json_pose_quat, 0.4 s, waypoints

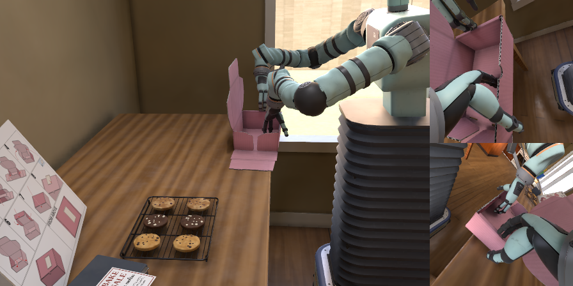R 451 -146 889, 0 -3 -100, 6 100 -3, 41, tips 13 13 105, 18 66 105, 3 66 105. L 400 40 835, -25 30 -92, -60 70 39, 81, tips 13 10 103, 18 -89 104, 3 -90 106. Base. Camera 423 1488 1378, 13 -92 -37, -99 -12 -3
{"right": {"position": [0.451, -0.146, 0.889], "rotation": [0.001, -0.031, -0.999, 0.017], "gripper": 0.041, "thumb": [0.013, 0.013, 0.105], "index": [0.018, 0.066, 0.105], "middle": [0.003, 0.066, 0.105]}, "left": {"position": [0.400, 0.040, 0.835], "rotation": [0.066, 0.337, -0.920, -0.190], "gripper": 0.081, "thumb": [0.013, 0.010, 0.103], "index": [0.018, -0.089, 0.104], "middle": [0.003, -0.090, 0.106]}, "base": [0.000, 0.000, 0.000]}

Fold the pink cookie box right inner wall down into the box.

{"right": {"position": [0.452, -0.146, 0.878], "rotation": [0.002, -0.031, -0.999, 0.026], "gripper": 0.044, "thumb": [0.013, 0.014, 0.104], "index": [0.019, 0.075, 0.106], "middle": [0.003, 0.065, 0.106]}, "left": {"position": [0.389, 0.056, 0.850], "rotation": [0.074, 0.337, -0.916, -0.204], "gripper": 0.080, "middle": [0.003, -0.094, 0.105]}, "base": [0.000, -0.001, 0.000]}
